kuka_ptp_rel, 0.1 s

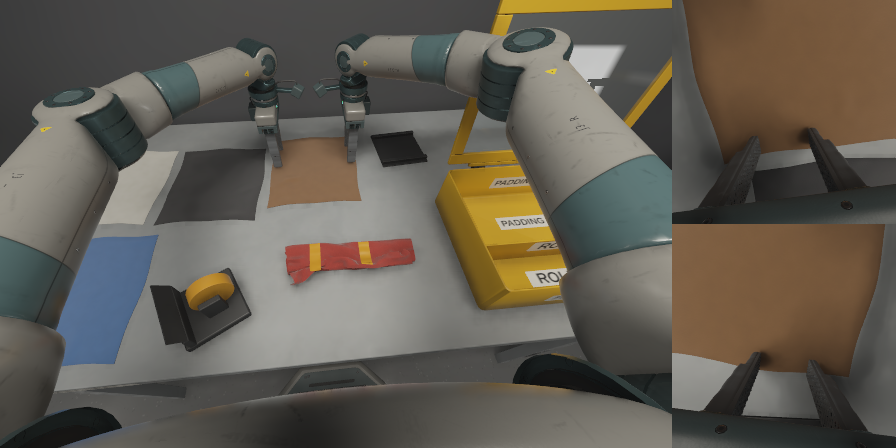R joints 93 14 -108 59 -79 77 -46, 762 -112 872, 0 0 -100, 100 -1 0, 62. L joints 86 14 -90 58 -93 87 -46, 763 104 871, 0 0 -100, -100 1 0, 64. Torso joints 671. Base. Head -6 54. Camera 129 -7 1386, 58 -6 -82, -10 -100 0

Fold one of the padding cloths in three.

R: PTP_REL {A1 -0.17, A2 0.01, A3 -0.03, A4 0.00, A5 -0.10, A6 -0.17, A7 0.01}
R: GRIP(70.1)
L: PTP_REL {A1 -0.16, A2 -0.11, A3 -0.05, A4 -0.20, A5 -0.09, A6 -0.17, A7 -0.08}
L: GRIP(66.5)
